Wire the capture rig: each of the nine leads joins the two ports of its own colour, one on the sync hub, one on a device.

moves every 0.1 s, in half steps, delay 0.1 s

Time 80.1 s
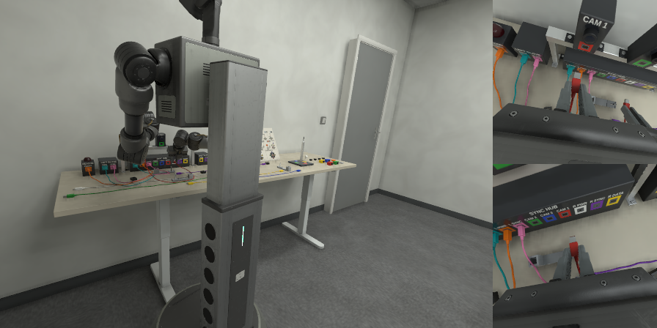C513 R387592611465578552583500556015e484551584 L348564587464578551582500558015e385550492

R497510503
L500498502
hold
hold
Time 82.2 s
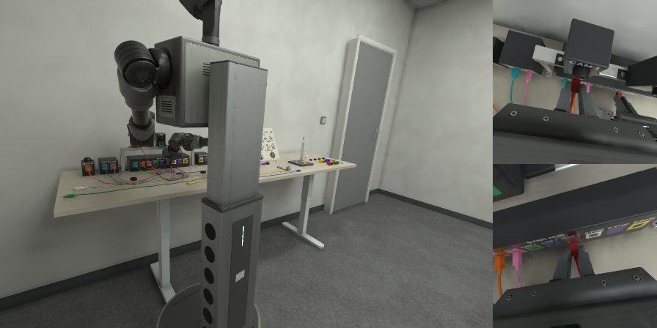C513 R377596626465578552582500557015e472548584 L340565600471586543582499557015e385536509

R480500529 L481500527e490482512
R482500529503500503500 L483500524
R486500519
R496500509 L494500510505500503500
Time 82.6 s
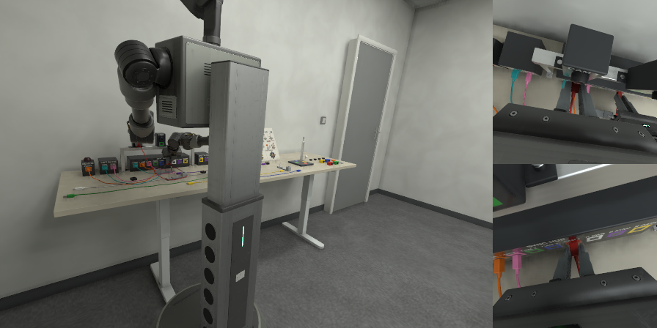C513 R376596627465578551582499557015e470547584 L339565601472587541582499557015e384533511

R502500500 L502500500
R503500495 L503500495
hold
hold
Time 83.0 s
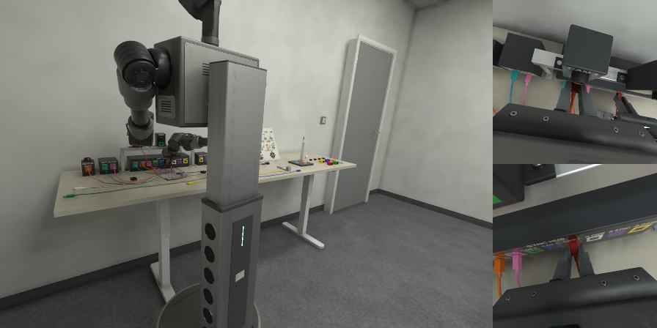C513 R376596627464577553582500557015e472548584 L339565601471586543582499557015e384536509

R502500498500500500510
hold
hold
R502498498
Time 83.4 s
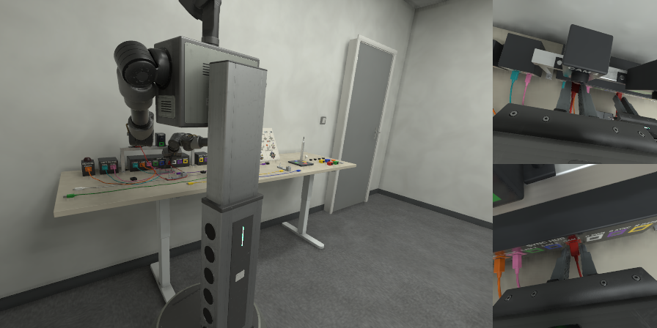C513 R376597626464577553582500557025e473548584 L339565601471585543582499557015e384536509

L502498498
L495498505
L491500514
L483500524
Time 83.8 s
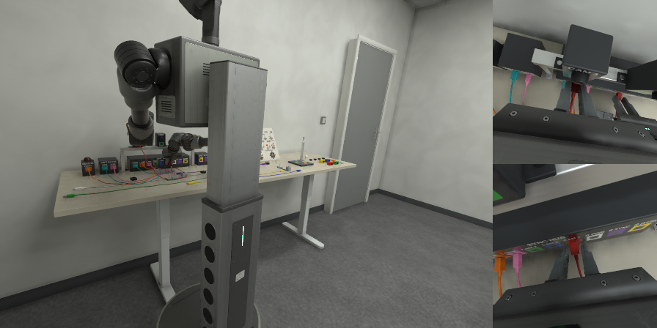C513 R376596626463577553582500557025e473548584 L339565601472586542582499557015e384535510

L480500531
L480500529505500503500
R496508509 L480500531
hold
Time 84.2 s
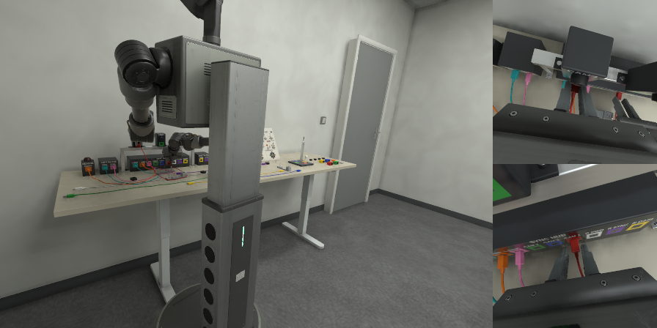C513 R377595625463576553582500557025e473548584 L339565601473587541582499557015e384532512

R498508509
hold
L486500521
L499500504507500505500
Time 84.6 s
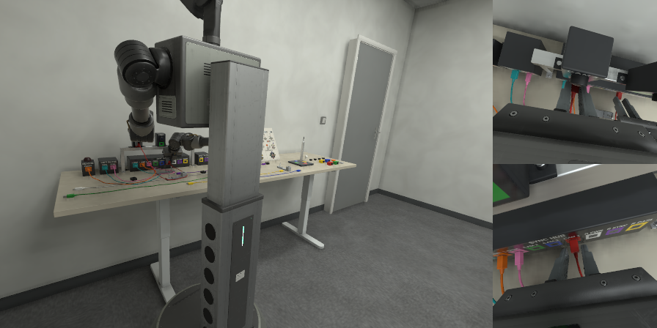C513 R377595625463576553582500557025e473548584 L339565601473587541582499557015e384533511

R495508507 L503500497
L505498497
R499498496 L503498497502500500500
hold
